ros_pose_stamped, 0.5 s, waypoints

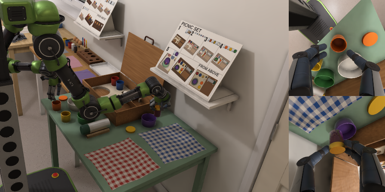R 677 -250 145, 19 43 -88, -89 46 4, 35, tips 0 -26 145, 12 25 147, -12 26 147. L 208 185 100, 0 0 -100, 70 71 0, 50, tips 0 34 145, 12 -33 146, -12 -33 146. Base. Camera -219 -1369 1027, 50 71 -49, 84 -53 9
right_pose: {position: {x: 0.6771, y: -0.2505, z: 0.1453}, orientation: {x: -0.499, y: 0.832, z: 0.142, w: 0.198}}
right_gripper: {position: 0.0348}
right_thumb: {thumb_x: 0.0000, thumb_y: -0.0265, thumb_z: 0.1450}
right_index: {index_x: 0.0115, index_y: 0.0252, index_z: 0.1468}
right_middle: {middle_x: -0.0115, middle_y: 0.0256, middle_z: 0.1469}
left_pose: {position: {x: 0.2080, y: 0.1852, z: 0.0996}, orientation: {x: -0.381, y: -0.924, z: 0.002, w: 0.001}}
left_gripper: {position: 0.0497}
left_thumb: {thumb_x: 0.0000, thumb_y: 0.0336, thumb_z: 0.1452}
left_index: {index_x: 0.0115, index_y: -0.0332, index_z: 0.1463}
left_middle: {middle_x: -0.0115, middle_y: -0.0331, middle_z: 0.1463}
base: {forward: 0.0000, left: 0.0000, turn_left: 0.000}

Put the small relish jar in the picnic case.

right_pose: {position: {x: 0.6334, y: -0.1411, z: 0.1895}, orientation: {x: -0.500, y: 0.831, z: 0.145, w: 0.195}}
right_gripper: {position: 0.0198}
right_thumb: {thumb_x: 0.0000, thumb_y: -0.0160, thumb_z: 0.1423}
right_index: {index_x: 0.0115, index_y: 0.0167, index_z: 0.1448}
right_middle: {middle_x: -0.0115, middle_y: 0.0161, middle_z: 0.1448}
left_pose: {position: {x: 0.2081, y: 0.1855, z: 0.0995}, orientation: {x: -0.381, y: -0.924, z: 0.002, w: 0.001}}
left_gripper: {position: 0.0499}
left_thumb: {thumb_x: 0.0000, thumb_y: 0.0337, thumb_z: 0.1452}
left_index: {index_x: 0.0115, index_y: -0.0333, index_z: 0.1463}
left_middle: {middle_x: -0.0115, middle_y: -0.0333, middle_z: 0.1463}
base: {forward: -0.0001, left: 0.0001, turn_left: 0.000}
